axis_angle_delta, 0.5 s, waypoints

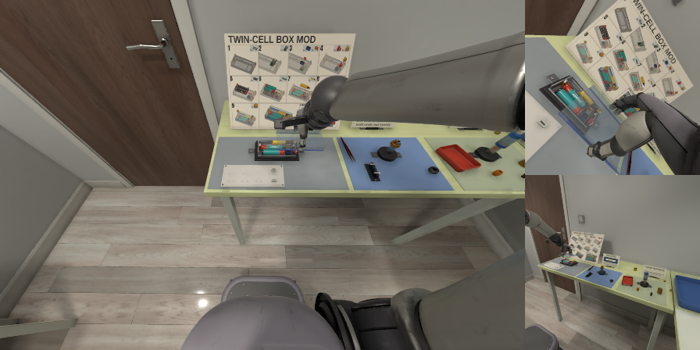R 491 -100 119, 1 0 -100, 100 0 1, 65, tips 13 0 105, 20 78 105, 5 78 105, -8 36 47. Base. Camera 122 -1 457, 58 1 -82, 1 -100 0

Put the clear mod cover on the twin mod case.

position: 5.5 5.4 -5.9; rotation: -0.48 -0.15 0.86 0.1; gripper: 5.1; thumb: 0.1 1.3 0.1; index: -0.1 -0.7 0.0; middle: 0.0 -0.6 0.0; ring: 0.0 0.0 0.0
